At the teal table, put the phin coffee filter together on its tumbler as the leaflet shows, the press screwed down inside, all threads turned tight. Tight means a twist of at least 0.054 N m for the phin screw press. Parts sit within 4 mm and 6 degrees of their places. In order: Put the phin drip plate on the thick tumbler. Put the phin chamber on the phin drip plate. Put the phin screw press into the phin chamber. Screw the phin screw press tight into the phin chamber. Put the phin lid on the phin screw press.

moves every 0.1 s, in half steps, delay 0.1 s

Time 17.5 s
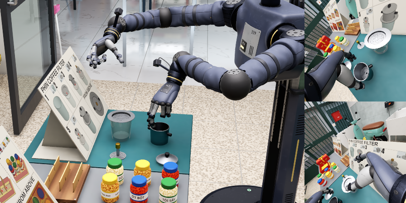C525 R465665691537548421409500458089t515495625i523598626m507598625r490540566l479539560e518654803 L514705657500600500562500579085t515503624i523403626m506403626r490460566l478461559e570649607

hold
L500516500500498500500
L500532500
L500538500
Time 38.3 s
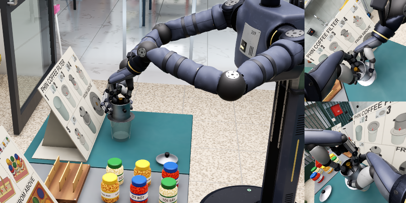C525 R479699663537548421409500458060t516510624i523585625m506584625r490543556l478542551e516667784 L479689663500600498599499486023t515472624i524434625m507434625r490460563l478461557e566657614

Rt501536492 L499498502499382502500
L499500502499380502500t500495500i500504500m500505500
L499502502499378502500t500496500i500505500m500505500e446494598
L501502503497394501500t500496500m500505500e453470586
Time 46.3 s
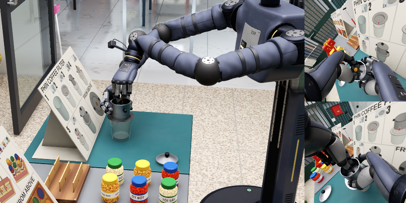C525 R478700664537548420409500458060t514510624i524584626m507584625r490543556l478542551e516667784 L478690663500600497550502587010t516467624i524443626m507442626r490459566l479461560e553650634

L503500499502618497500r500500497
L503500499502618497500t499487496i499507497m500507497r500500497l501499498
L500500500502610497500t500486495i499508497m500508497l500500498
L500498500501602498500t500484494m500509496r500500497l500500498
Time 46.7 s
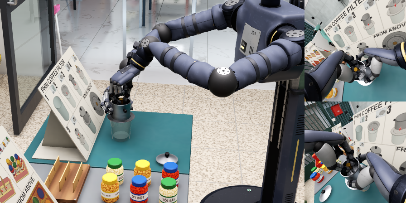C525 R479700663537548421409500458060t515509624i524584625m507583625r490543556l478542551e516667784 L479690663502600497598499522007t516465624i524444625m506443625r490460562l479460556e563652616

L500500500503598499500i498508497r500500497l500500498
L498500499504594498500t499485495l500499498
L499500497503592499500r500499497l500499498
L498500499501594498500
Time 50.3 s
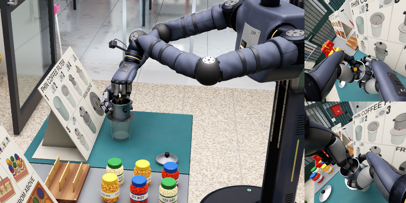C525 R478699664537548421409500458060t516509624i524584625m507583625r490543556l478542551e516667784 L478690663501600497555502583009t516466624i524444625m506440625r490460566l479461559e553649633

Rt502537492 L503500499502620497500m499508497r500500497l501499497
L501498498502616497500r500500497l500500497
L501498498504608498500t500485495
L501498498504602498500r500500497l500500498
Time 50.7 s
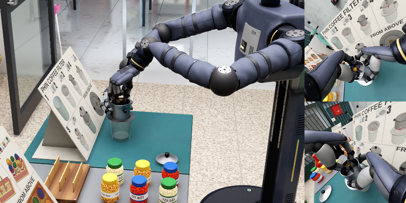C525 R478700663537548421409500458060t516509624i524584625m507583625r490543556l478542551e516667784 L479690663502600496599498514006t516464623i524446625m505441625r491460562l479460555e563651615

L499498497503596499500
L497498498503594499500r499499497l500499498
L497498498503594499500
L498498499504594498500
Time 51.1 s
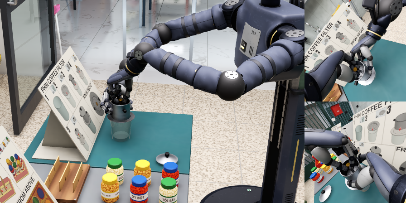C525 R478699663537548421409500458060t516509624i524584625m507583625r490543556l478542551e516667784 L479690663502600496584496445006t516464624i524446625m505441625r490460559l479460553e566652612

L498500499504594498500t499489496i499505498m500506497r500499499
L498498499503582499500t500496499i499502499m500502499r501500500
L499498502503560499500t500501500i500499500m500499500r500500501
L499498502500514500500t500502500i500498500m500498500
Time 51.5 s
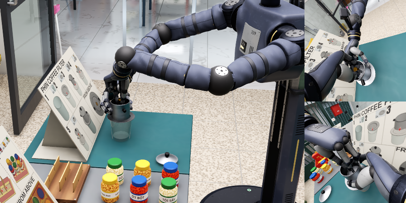C525 R478700663537548421409500458060t516509624i524584625m507583625r490543556l478542551e516667784 L479690663502600497533497406006t516464624i524445625m505440625r490459557l479460552e559652622

L500498500499466502500t499503500i500497500m500497500e522508466
L501500498498430503500t499504500i500496500m500496500
Rt501537492 L503498499498412503500t499506500i500491500m500496500r500500502l500501504
L502498501501408503500i500491500l500501503
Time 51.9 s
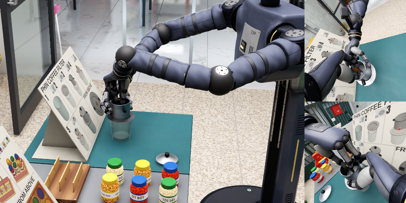C525 R478700664537548421409500458060t516509624i524584625m507583625r490543556l478542551e516667784 L478690663501600496548496412014t516468624i524441625m505437625r490459558l479460552e561652619

L502500504501408503500t499502500i500495500m501499500r500501506e526510471
L501500505499408502500m501499500l500500502e511540502
L500498504499398502500r500500504e494566534
L500500500498386503500t500497500i499502500m500503500r500500503l501500504
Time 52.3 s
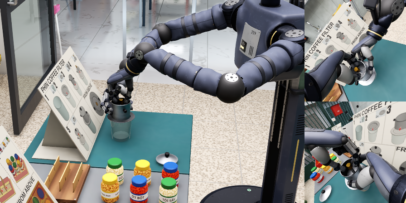C525 R479700663537548421409500458060t515509624i524584625m507584625r490543556l478542551e516667784 L479690663502600497595497470023t515472624i524434625m506434625r490460564l478461556e566660615

L498500499498380503500t500496500i499504500m500504500
L499500502498380503500i500504500m500504500r500500501
L499500502496380502500t500497500i500504500m500504500l500500501
L501502503497382501500t500497500i500504500m500504500e446470589
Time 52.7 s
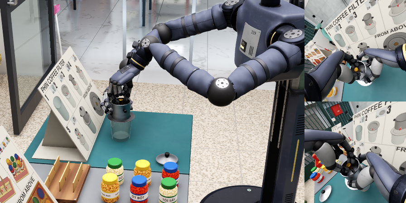C525 R479700663537548421409500458060t514509624i524584625m507584625r490543556l478542551e516667784 L479690663501600498590500545016t515469624i523437625m506438625r490460566l479461559e561662624

L501502503497400501500i500504500m500504500e456444569
L502498501496430500500t500497500i500504500m500499500e468438548
L503498499498482499500t500502500i500504500m500499500e486456508
L501498498501532498500t500499500i500501500m500502499
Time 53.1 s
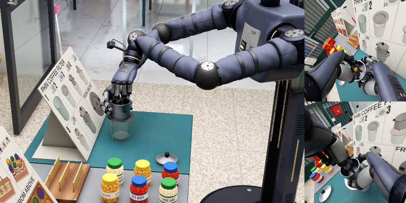C525 R478700664537548421409500458060t514509624i524584625m507584625r490543556l478542551e516667784 L478690663501600497539502592011t515467624i524441625m506440626r490460566l479461560e551653639

Rt504536493i498484499m499482496 L502500497502576497500t501492498i499503499m500506498r500499498l500500498
L504500498502604497500t501489497i499503498m500506498r500500497l501500497
L503500499502616497500t500489497i499505498m499506498r500500497
Rt503537491i499483498 L503500499502618497500t499489496i499506497r500500497l501499497
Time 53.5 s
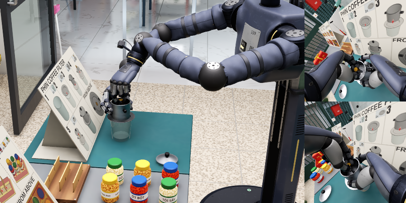C525 R478700663537548421409500458060t515509624i523584626m506584625r490543556l478542551e516667784 L479690663502600497576501565009t517465624i524442625m507441625r490460565l479461558e557652626

L500498500504614498500t499487495i499507497m499507497r500500497
L500498500504606498500t499486495i498507497m500508496r500500497l500500498
L501498498504598498500t499486495i498507498r500500497l500500498
L500498500504594498500l500500498
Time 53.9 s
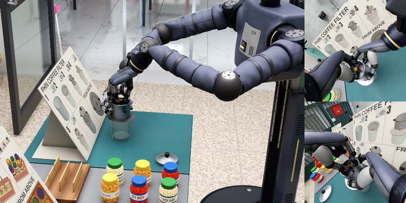C525 R478699663537548421409500458060t515509624i523584626m506583625r490543556l478542551e516667784 L479690663502600496599497487006t517464623i524443624m505442625r490460561l479460555e566654613

L498500499504594498500r500499497l500499498
L498500499503594499500
L498500499503594499500
L500500500501588498500t499492497i499504498m500505498
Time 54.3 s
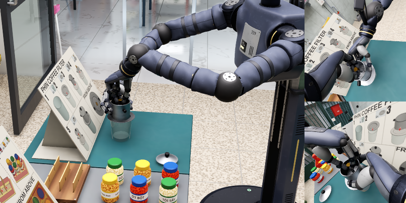C525 R478700663537548421409500458060t515510624i523584626m506584625r490543556l478542551e516667784 L479690663502600497568496427007t517464623i523443625m506442625r490459558l479460552e564654615

L499498502501576498500t500499500i500501500m500501500r500500501
L501498503501554498500t500501500i500499500m500499500
L502496501500526500500t500502500i500497500m500497500
Rt502536492 Lt500503500i500496500m500496500
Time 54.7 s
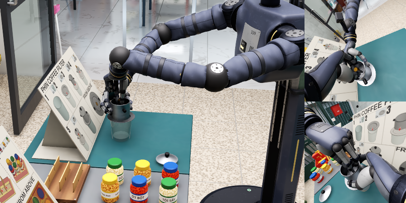C525 R478700664537548421409500458060t515510624i523584626m506584625r490543556l478542551e516667784 L479690663502600497518497402010t517466624i523442625m506441625r490459558l479459552e555651628

Lt499504500i500494500m500494500r500501502l500500502
Lt499505500i500495500r500502503l500501502
Lt499503500i500496500r500502503l500501505
Lt499502500r500500502
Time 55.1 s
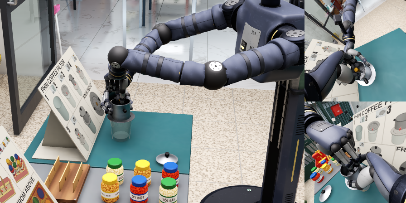C525 R479700663537548421409500458060t515510624i523584626m506584625r490543556l478542551e516667784 L479690663501600497517497401019t516470624i523437625m506435625r491460560l479460554e555650628

Lm501500500r500500502l500501504
Lr500500502l500500502
L500500500500490500500r500500502
L500502500500466500500l501500501e521510464
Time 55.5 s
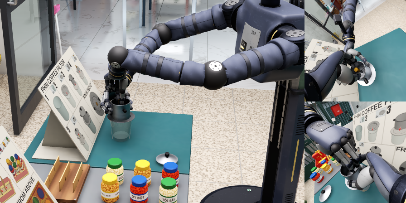C525 R478700663537548421409500458060t515510624i523584626m506584625r490543556l478542551e516667784 L479690663502600497517497402022t516472624i523435625m506434625r491461563l478461558e555650628

L500502500499442502500r500499501
L501500498499420502500r500499501
L503498499499410502500r499499501
L502498501498408503500r499500501e532510461
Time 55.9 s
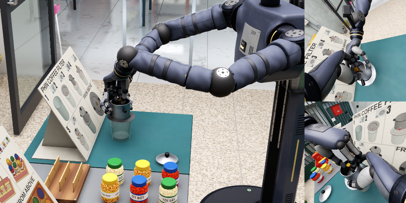C525 R478700663537548421409500458060t515510624i523584626m506584625r490543556l478542551e516667784 L478690663502600496554496416022t516472624i523435625m507435625r491460565l479461559e562653618

L500498504498408503500e520536489
L500500504500404504500r500500501e505564519
L499500502498396503500e492558537
L500500500499388502500t499496500i500503500m500505500
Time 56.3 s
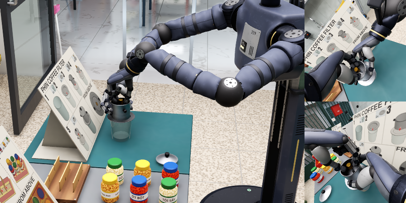C525 R479700663537548421409500458060t515510624i523584626m506584625r490543556l478542551e516667784 L479690663502600497595497469022t516472624i523435625m507435625r490460566l479461560e566661615

L499498502498382503500
L501500503496380502500i500503500m500505500
L501502503497380501500t500497500i500503500m500505500e447482587
L501502503497388501500t500497500i500503500m500505500e450456579
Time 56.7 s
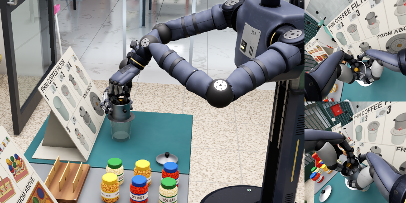C525 R479700663537548421409500458060t515510624i523584626m506584625r490543556l478542551e516667784 L478690663501600498586500551015t515469624i523438625m507439625r490460566l479461560e560665627

L502500501496410500500i500503501m499500500e458438561
L503498499496444500500t500501500i500503500e473442535
L503498499498496499500i500505500m500499499e493450489
L501498498501546498500i500506500e512466447
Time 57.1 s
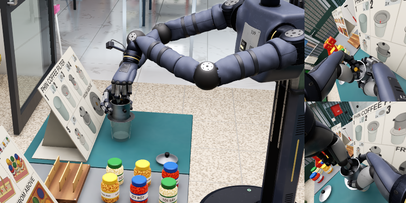C525 R478700664537548421409500458060t515510624i523584626m506584625r490543556l478542551e516667784 L478690663501600497538502592012t515467624i523441626m506440626r490460566l479461560e551654639

L502500497502586497500t501495499i500502499m500503499
L504500498503608495500t501489497i499504498m500506498r500500497l500500498
L504500498503618495500t501488497
L503498499505618496500t500488497i499506498m500506498r500500497l501500497
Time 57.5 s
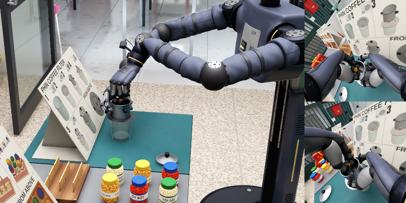C525 R479700663537548421409500458060t515509624i523584626m506584625r490543556l478542551e516667784 L479690663502600497580500560009t516466624i524443625m506441625r490460565l479461559e557651624

L500500500504610498500t500487496i499507497m499507497r500500497l501499497
L500498500503604499500t500486495i498508497m499508496r500500497
L501498498504598498500t500485495m499509496r500500497l500500498
L499498497504594498500r500500497l500500498
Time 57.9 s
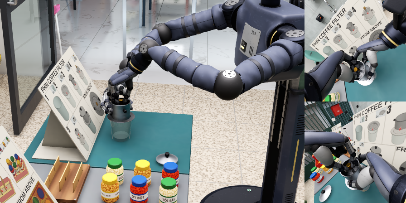C525 R478700663537548421409500458060t515509624i524584626m506584625r490543556l478542551e516667784 L479690663503600496598497482007t516465624i524444625m506442625r490460561l479460555e566652612

L499500497504592498500l500500498
L498500499504594498500
L498500499504596498500t500487495i499507497m500507497r500499499l500500498
L498498499503586499500t500494498i499503499m500503499l500500499
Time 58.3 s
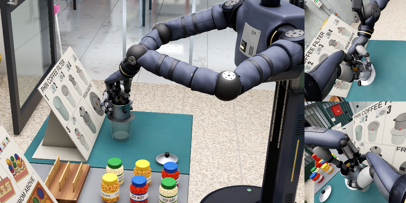C525 R478700663537548421409500458060t515510624i524584626m506584625r490543556l478542551e516667784 L479690662503600497564496424007t516465624i523444625m506442625r490460559l479460553e564653615

L500498500503570499500t500501500i500499500m500499500r500500501l500500501
L502498501501528498500t500502500i500498500m500498500
L502498501500478500500t500503500i500497500m500497500
L501500498499438502500t500504500i500496500m500496500e537514443
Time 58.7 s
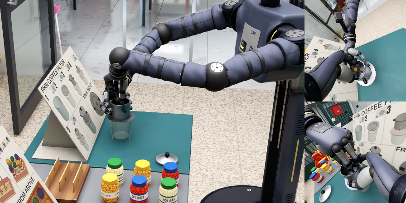C525 R478700664537548421409500458060t515510624i523584626m506584625r490543556l478542551e516667784 L479690663502600497523497403010t516466624i524442625m506440625r490460559l478460553e557651626

L501498498499416502500t499504500i500493500m500495500r500500502l500500502
L502498501499408502500t499504500i500493500r500499503
L502500504498406503500i500496500m501498500r500500504e530508464
Rt501535493 L501500505498408503500i500499500r500499503l500500502e516536493
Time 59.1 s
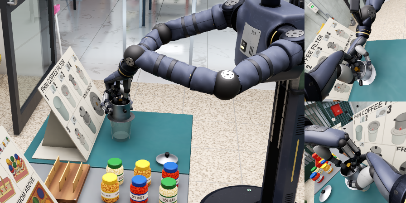C525 R479700663537548421409500458060t515510624i523584626m506584625r490543556l478542551e516667784 L479690662502600497577496436022t515471624i524434625m506435625r490460561l478460555e566654613

L500500504498402503500r500500502e499564525
L500500500499390502500r500500503l501501504e485560547
L500498500498380503500t500496500i500504500m500505500
L499498502498378503500
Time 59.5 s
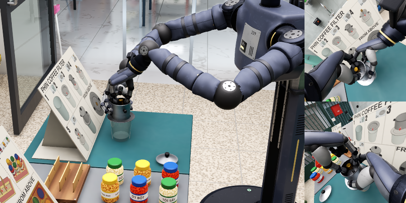C525 R478700663537548421409500458060t514509624i523584626m506584625r490543556l478542551e516667784 L479690663502600497600498495023t515472624i524434625m506435625r490460564l478461558e565663617

L499500502496380502500i500504500m500505500
L499502502497380501500t500497500i500505500m500505500e446470586
Rt503536493 L501502503497396501500t500500501m500505500e449442572
L502500501496420500500t500502500i500505500m500505500e464440555
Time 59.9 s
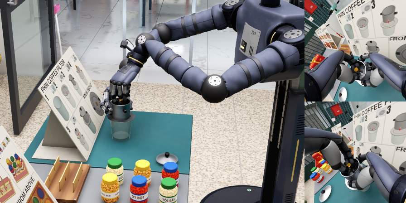C525 R478700663537548421409500458060t514509624i524584626m506584625r490543556l478542551e516667784 L478690663501600498567500574014t515468624i524439625m506440625r490460566l479461560e556662633

L503498499497464501500i500505500m500500499e480446519
L503498499500516500500i500505500m500499499e500456472
L501498498502564497500t500501500
L503500499503598495500t500493499i499503499m499505499r500500499l500500499e539492412
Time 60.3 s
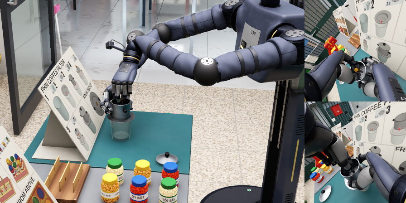C525 R478700664537548421409500458060t514509624i524584625m506583625r490543556l478542551e516667784 L478690663501600497544502590012t515470624i524444626m507442625r490460566l479461560e552651636

Rt505537492i498484498m500482495 L503502499503614495500t501487497i498505498m499508498r500500497l500500497
L503500499502620497500t502481494i498508496m499510496l501500497
L503500499504616498500t501483494i498509496r500500497
L501498498504608498500i498510496m500510496r500500497l501499497
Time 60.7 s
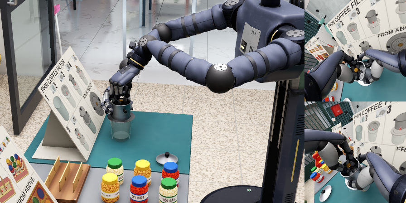C525 R479700663537548421409500458060t515509624i523584625m506583625r490543556l478542551e516667784 L479690663503600496597498522007t516466624i524445625m506444625r491460563l479461557e563651615

L501500498504602498500
L500500500504596498500r500500497l500500498
L500500500504592498500t500484495r499500497l500500498
L500500500504592498500
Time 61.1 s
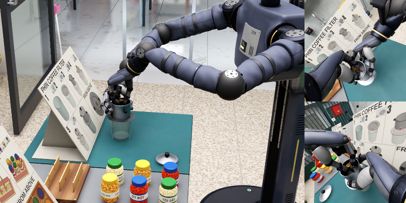C525 R479700663537548421409500458060t516509624i523584625m506583625r490543556l478542551e516667784 L479690663503600496591496459007t516466624i523445625m506444625r491460561l479460554e566652612

L499500497504594498500r500499497l500499498
L499500497504592498500t500488497i499507498m499507497r500499499
L500500500503580499500t500496499i500502499m500502499r500500501l500500501
Rt501538492m500483496 L502500501500562500500t500501500i500499500m500499500
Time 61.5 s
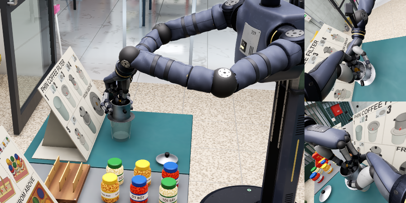C525 R478700663537548421409500458060t516509624i523584625m506583625r490543556l478542551e516667784 L479690662502600498538497407008t516467624i524445626m506444625r490459558l479460552e558652623

L502498501500534500500t500502500i499498500m500497500
L500498500500512500500t500503500i500497500m500497500
Lt500504500i500495500m500495500
Lt500504500i500491500m500491500r500500502l500500502
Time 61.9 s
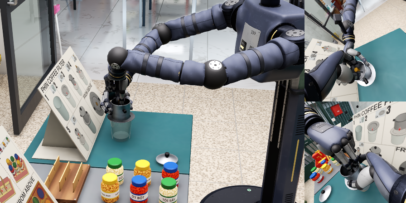C525 R478699664537548421409500458060t515509624i523584625m506583625r490543556l478542551e516667784 L479690663502600498517497401014t516470624i524441626m506440626r490460559l478460554e555650628

Lt500502500m500494500r500500504l500500503
Lt499500500i500496500r500500504l500500503
Lr500499503l500500503
Lr500500502
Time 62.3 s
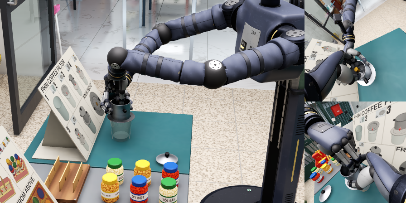C525 R478700664537548421409500458060t515509624i523584625m506583625r490543556l478542551e516667784 L479690663502600497517497401024t515472624i524434626m506434626r490460563l478460557e555650628

L500498500500494500500r500500502
L502500501499474502500r500500502l501500501
L502500501499450502500e537514443
L503500499498428503500
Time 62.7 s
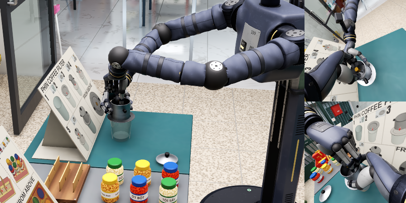C525 R478700664537548421409500458060t515509624i523584625m506583625r490543556l478542551e516667784 L478690663502600497525497403023t515472624i524434626m506434626r490460565l478460558e557651625

L503496499500414504500l500501501
L503498502501408503500
L502500504501408503500e523518476
L500500504499408502500e509546505
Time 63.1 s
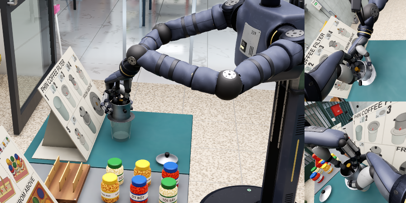C525 R479700663537548421409500458060t515509624i523584625m506583625r490543556l478542551e516667784 L479690662501600497575497434023t515472624i524434626m506434626r490460566l479461559e566652613

L499500502499398502500e494566534
L499498502498386503500t500497500i500505500m500504500
L499498502498380503500t500495500i500506500m500506500
L499500502498380503500i500507500m500506500
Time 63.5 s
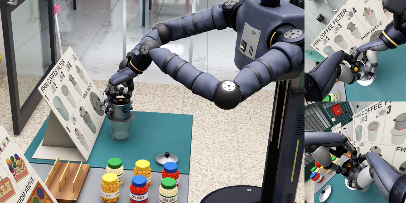C525 R478700663537548421409500458060t515509624i523584625m506583625r490543556l478542551e516667784 L479690663502600498600498503022t515471624i524435626m506435626r490460566l479461560e565662617

L499502502499380502500t500496500i500507499m500506499
L501502503497382501500t500496500i500507499m500506499e447470587
L502502501496402500500t500501500i500506500m500505500e453444570
L502498501496430500500t501497499i499501500m500502499e468440548
